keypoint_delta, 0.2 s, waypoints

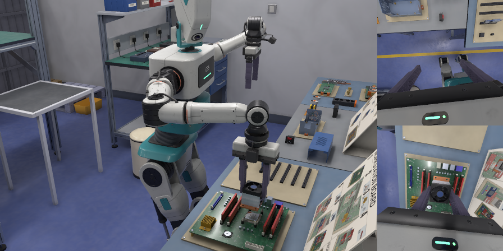R 190 644 980, 1 100 1, 90 0 -44, 56. L 280 497 1650, 0 100 0, -36 0 -93, 128. Base. Camera 756, -1 40 92, 100 2 0

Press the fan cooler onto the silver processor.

R499513485509500493491499502 L500500500 B500500500
